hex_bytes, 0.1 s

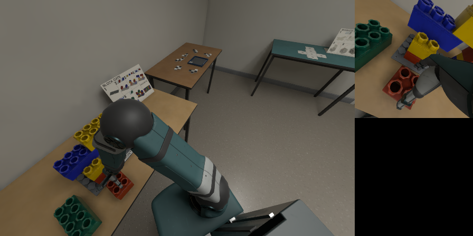R -336 741 204, 9 96 -26, -80 23 55, 96, tips 15 -12 123, 21 105 124, 4 107 125. Base. Camera 856, 0 75 66, 100 0 0

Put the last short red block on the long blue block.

7E281988F800800800011800800800800800800800800800800800800
